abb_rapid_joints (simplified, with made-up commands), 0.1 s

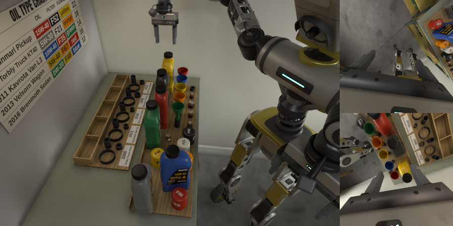R joints 55 121 -54 94 -61 94 -60, 217 -570 344, 7 18 -98, 63 -77 -10, 73. L joints 108 59 -83 124 -69 103 -112, 333 216 354, 0 0 -100, 0 -100 0, 110. Torso joints 482. Base. Camera 690 278 812, -36 -62 -69, -86 50 0
T_ROB_R: MoveAbsJ [54.7,121.0,-54.1,93.5,-61.2,93.5,-59.7], v10, fine, tool0;
T_ROB_R: g_MoveTo 73.0;
T_ROB_L: MoveAbsJ [108.1,59.2,-83.0,124.0,-69.2,103.1,-112.2], v10, fine, tool0;
T_ROB_L: g_MoveTo 110.0;
Set_torso [481.8];
Set_base [0.0,0.0,0.0];

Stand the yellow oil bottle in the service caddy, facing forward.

T_ROB_R: MoveAbsJ [56.4,117.8,-58.0,85.5,-61.1,98.5,-81.9], v400, fine, tool0;
T_ROB_L: MoveAbsJ [108.1,59.1,-83.0,124.0,-69.2,103.1,-112.1], v10, fine, tool0;
